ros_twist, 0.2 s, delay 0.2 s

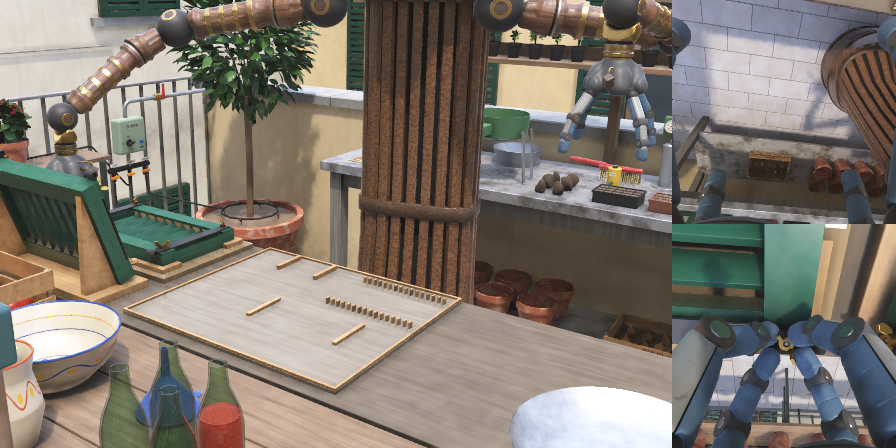R 462 -869 86, 0 0 -100, 57 -82 0, 21, tips 0 -19 179, 18 0 178, 6 21 179, -19 0 179. L 395 548 405, 0 0 -100, 63 -77 0, 195, tips 0 110 179, 110 0 179, 0 -110 179, -110 0 179. Base. Camera 2085 583 728, -89 -35 -31, -37 93 1

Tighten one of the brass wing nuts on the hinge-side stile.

right_twist: {linear: {x: 0.001, y: 0.004, z: 0.002}, angular: {x: 0.02, y: -0.01, z: -1.24}}
right_gripper: {position: 0.006}
right_thumb: {thumb_x: 0.000, thumb_y: 0.000, thumb_z: 0.000}
right_index: {index_x: 0.000, index_y: 0.000, index_z: 0.000}
right_middle: {middle_x: -0.002, middle_y: -0.008, middle_z: -0.002}
right_ring: {ring_x: 0.000, ring_y: 0.000, ring_z: 0.000}
left_twist: {linear: {x: 0.000, y: 0.002, z: -0.001}, angular: {x: 0.00, y: 0.00, z: 0.00}}
left_gripper: {position: 0.195}
left_thumb: {thumb_x: 0.000, thumb_y: 0.000, thumb_z: 0.000}
left_index: {index_x: 0.000, index_y: 0.000, index_z: 0.000}
left_middle: {middle_x: 0.000, middle_y: 0.000, middle_z: 0.000}
left_ring: {ring_x: 0.000, ring_y: 0.000, ring_z: 0.000}
cmd_vel: {linear: {x: 0.000, y: 0.000}, angular: {z: 0.00}}
